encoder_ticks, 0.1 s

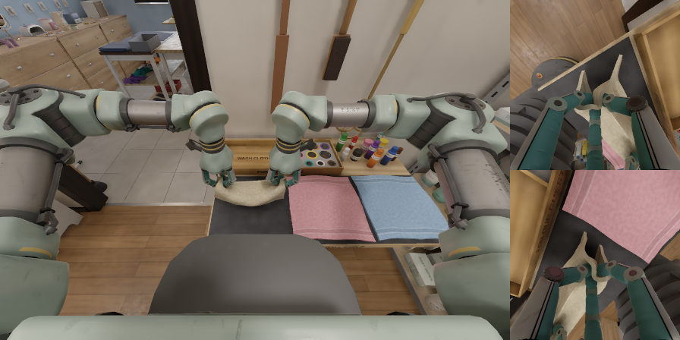R joints 94 27 -93 114 -121 106 53, 431 -82 108, 0 0 -100, -100 0 0, 1, tips 0 -9 143, 7 4 142, -7 -2 141. L joints 97 30 -97 115 -117 102 53, 430 104 109, 0 0 -100, 100 0 0, 2, tips 0 10 144, 8 -4 143, -7 -4 143. Torso joints 268. Base. Head 0 49. Camera 105 0 540, 66 0 -75, 0 -100 0
3121,2358,990,3342,673,3256,2645,1,0,-9,143,7,4,142,-7,-2,141,3157,2395,946,3362,713,3205,2650,2,0,10,144,8,-4,143,-7,-4,143,268,0,0,2048,2048,2601

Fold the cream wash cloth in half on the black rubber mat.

3106,2364,986,3382,647,3248,2685,19,0,10,130,-19,-11,121,18,-11,121,3143,2402,941,3402,685,3196,2691,21,0,-12,129,-20,11,119,18,10,120,268,0,0,2048,2047,2601
